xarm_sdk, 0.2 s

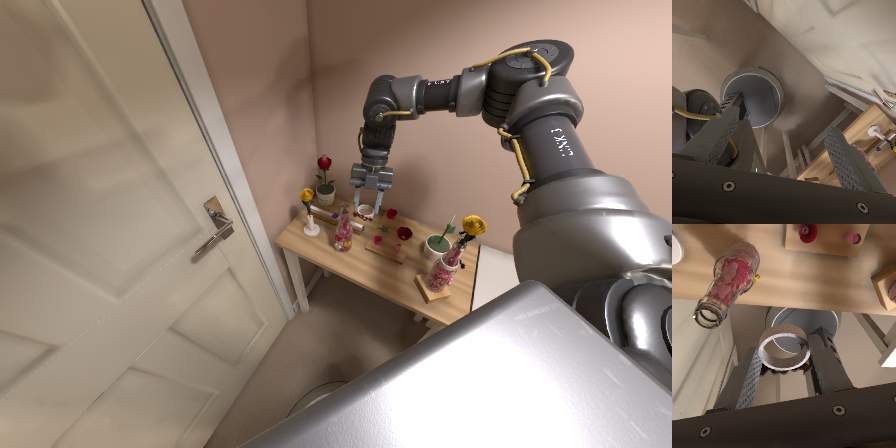R 516 -316 258, -21 18 -96, -57 -82 -3, 48. L 232 268 631, 10 4 -99, 90 -44 7, 87. Base. Head -25 48. Camera 121 -33 715, 61 -28 -74, -42 -91 0
right.set_servo_cartesian([516.4, -316.1, 258.3, -178.1, 15.8, -34.4])
right.set_gripper_position(373)
left.set_servo_cartesian([231.8, 267.8, 630.9, 175.9, -4.7, 64.4])
left.set_gripper_position(671)
base.move(0.0, 0.0, 0.0)
head.move(-25.0, 48.0)

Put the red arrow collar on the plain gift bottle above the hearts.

right.set_servo_cartesian([565.4, -294.7, 271.9, -179.1, 15.0, -40.4])
right.set_gripper_position(342)
left.set_servo_cartesian([232.2, 267.6, 630.9, 175.9, -4.7, 64.4])
